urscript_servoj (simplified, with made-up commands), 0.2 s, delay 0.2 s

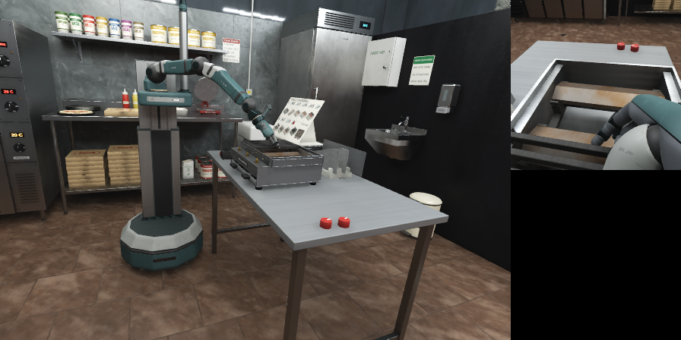R joints -42 76 50 13 66, 624 562 938, -13 63 -77, 96 -11 -25, 26, tips 15 19 125, 15 77 126, 7 44 71. Torso joints 774. Base. Camera 1884 -8 1205, -90 33 -29, 33 94 6
servoj([-0.7374, 1.3331, 0.8794, 0.2327, 1.1530])
rq_move(186)
set_thumb([0.015, 0.019, 0.125])
set_index([0.015, 0.077, 0.126])
set_middle([0.007, 0.044, 0.071])
set_torso([0.774])
set_base([0.000, 0.000, 0.0000])

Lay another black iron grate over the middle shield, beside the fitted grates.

servoj([-0.7451, 1.2572, 0.9328, 0.2504, 1.1401])
rq_move(181)
set_thumb([0.015, 0.017, 0.124])
set_index([0.015, 0.076, 0.126])
set_middle([0.007, 0.044, 0.075])
set_base([0.000, 0.000, 0.0001])
